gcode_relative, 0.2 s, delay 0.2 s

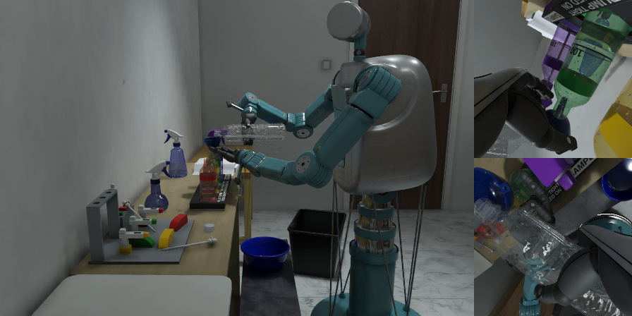R 466 -133 977, -12 99 0, 1 0 -100, 40, tips 15 16 123, 21 76 125, 4 67 128. L 596 -125 920, 92 -17 34, 12 98 17, 51, tips 15 -2 124, 15 -91 125, 6 -44 74. Base. Camera 401 1464 1225, 7 -98 -21, -100 -7 -2

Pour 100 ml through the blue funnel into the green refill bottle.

T1 G91 G1 X0.3 Y0.2 Z-2.5 A0.4 B-2.0 C0.0 S25.4
T2 G91 G1 X0.0 Y0.0 Z0.0 A0.0 B0.0 C0.0 S50.9
